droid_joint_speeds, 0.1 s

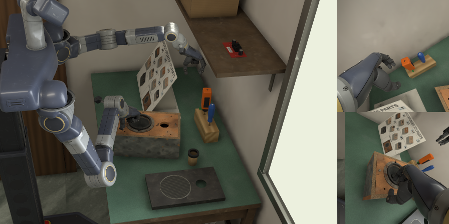R joints 10 28 -72 103 14 -74 21, 361 113 164, 2 1 -100, 65 76 2, 15, tips 17 25 106, 18 66 108, 6 44 74, -10 41 66, -21 40 59. L joints 36 78 -67 56 57 -65 17, 703 283 314, 1 -1 -100, -100 1 -1, 52, tips 15 -13 125, 24 -80 125, 6 -80 126, -10 -40 66, -21 -39 59. Torso joints 700. Base. Camera 156 -1340 1415, 20 76 -62, 97 -22 6

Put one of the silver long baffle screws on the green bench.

[-0.85, 0.25, 0.20, -0.51, -0.20, 0.09, 0.69, 0.86, -0.010, -0.028, -0.005, 0.001, -0.014, -0.005, 0.002, 0.002, -0.009, 0.000, 0.000, 0.000, 0.000, 0.000, 0.000, 0.43, 0.06, 0.07, 0.64, 0.07, -0.40, 0.12, 0.45, 0.000, 0.000, 0.000, 0.000, 0.000, 0.000, 0.000, 0.000, 0.000, 0.000, 0.000, 0.000, 0.000, 0.000, 0.000, 0.001, 0.000, 0.000, 0.00]
